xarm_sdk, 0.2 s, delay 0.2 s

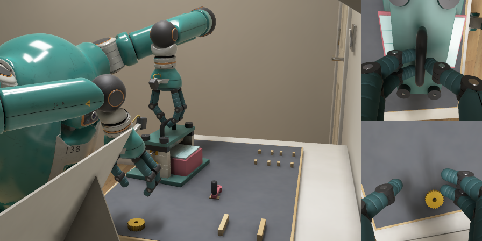R 422 -174 892, 2 34 -94, 100 -5 0, 49, tips 0 -34 145, 12 32 146, -12 32 146. L 361 101 958, 1 0 -100, -100 2 -1, 6, tips 0 10 144, 12 -13 146, -12 -13 145. Base. Camera 898 -932 1285, -42 87 -27, 90 43 -2
right.set_servo_cartesian([421.8, -173.6, 892.3, 179.8, -20.0, 87.4])
right.set_gripper_position(328)
right.move_thumb(0.0, -33.6, 145.3)
right.move_index(11.5, 32.3, 146.1)
right.move_middle(-11.5, 32.0, 146.2)
left.set_servo_cartesian([360.5, 101.4, 958.5, -179.5, 0.3, -91.4])
left.set_gripper_position(42)
left.move_thumb(0.0, 10.4, 144.3)
left.move_index(11.5, -12.9, 146.3)
left.move_middle(-11.5, -12.9, 145.4)
base.move(0.0, 0.0, 0.0)

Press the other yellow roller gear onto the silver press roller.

right.set_servo_cartesian([439.5, -207.7, 887.3, 179.6, -3.1, 87.8])
right.set_gripper_position(327)
right.move_thumb(0.0, -33.9, 145.4)
right.move_index(11.5, 32.5, 146.1)
right.move_middle(-11.5, 32.1, 146.2)
left.set_servo_cartesian([361.2, 101.2, 953.3, -179.7, 0.3, -91.4])
left.set_gripper_position(0)
left.move_thumb(0.0, -15.8, 129.2)
left.move_index(11.5, 12.1, 134.7)
left.move_middle(-11.5, 10.8, 133.7)
